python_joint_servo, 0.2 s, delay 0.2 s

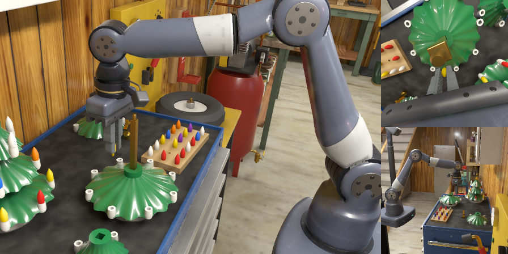R joints -26 38 61 0 81 22, 532 234 120, -1 0 -100, -8 100 0, 12. Torso joints 524. Base. Camera 89 762 529, 40 -79 -46, -87 -49 9
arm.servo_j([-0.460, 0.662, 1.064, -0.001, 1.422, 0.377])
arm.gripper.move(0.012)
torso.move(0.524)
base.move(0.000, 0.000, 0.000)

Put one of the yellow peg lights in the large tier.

arm.servo_j([-0.597, 0.765, 0.947, 0.005, 1.433, 0.513])
arm.gripper.move(0.007)
